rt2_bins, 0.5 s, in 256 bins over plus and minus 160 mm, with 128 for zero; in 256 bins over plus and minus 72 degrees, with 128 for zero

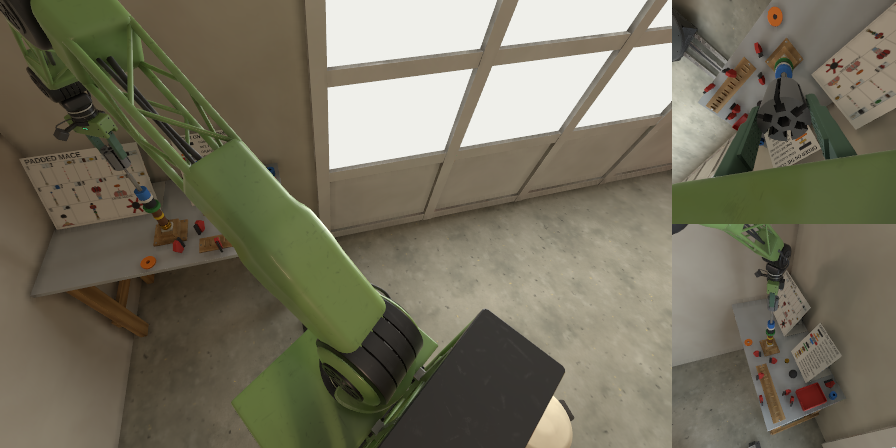R 1011 107 422, 0 0 -100, 86 51 0, 55. Base. Camera -7 143 1066, 43 -42 -80, -70 -71 0

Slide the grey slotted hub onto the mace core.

0 128 128 95 128 128 128 141 128 128 128
